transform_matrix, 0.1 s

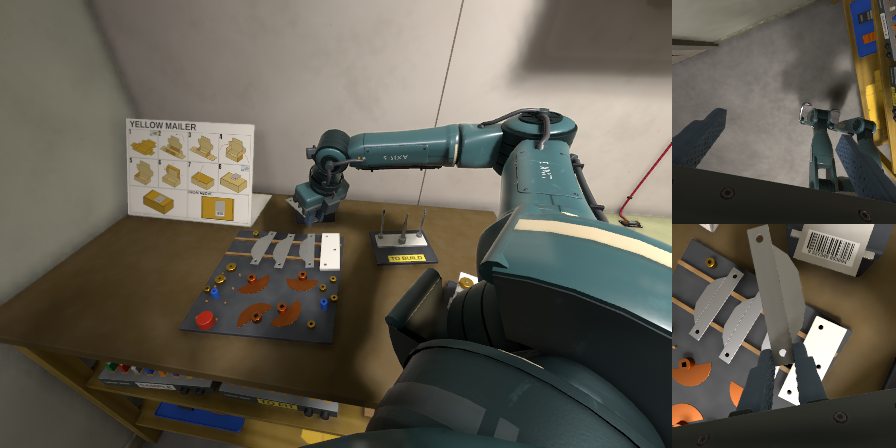R 474 -415 122, 38 -6 -92, -18 -98 -1, 20. L 402 421 359, 0 0 -100, 0 -100 0, 110. Base. Head -48 37. Camera 87 -65 497, 53 -59 -60, -74 -67 0
right matrix: 0.909 -0.183 0.375 0.474 -0.171 -0.983 -0.065 -0.415 0.381 -0.005 -0.925 0.122; gripper: 0.020
left matrix: 1.000 0.000 -0.001 0.402 0.000 -1.000 -0.001 0.421 -0.001 0.001 -1.000 0.359; gripper: 0.110
base: 0.000 0.000 0.000
head: -0.838 0.645

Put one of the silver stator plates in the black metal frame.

right matrix: 0.926 0.043 0.375 0.441 0.040 -0.999 0.015 -0.460 0.375 0.001 -0.927 0.127; gripper: 0.010
left matrix: 1.000 0.000 0.000 0.402 0.000 -1.000 0.000 0.421 0.000 0.000 -1.000 0.359
